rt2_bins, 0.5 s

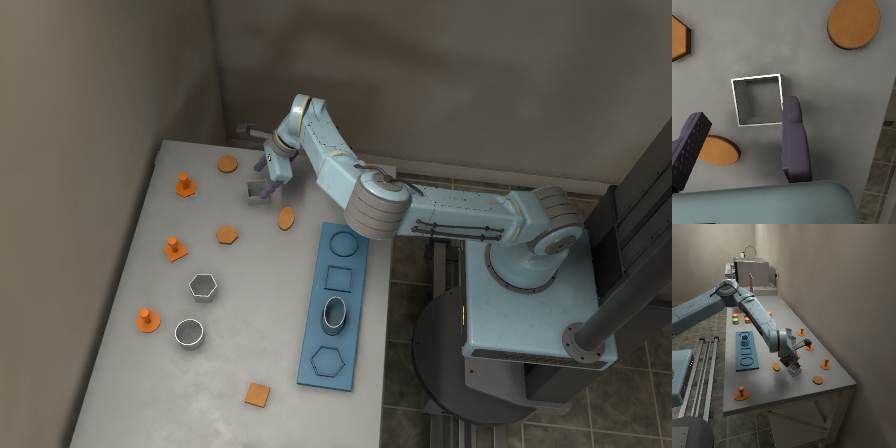R 673 -133 71, 54 16 -83, 30 -95 1, 64. Base. Camera 498 733 1276, -1 -52 -85, -99 -8 6

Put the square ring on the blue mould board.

0 133 132 104 127 127 114 50 128 128 128
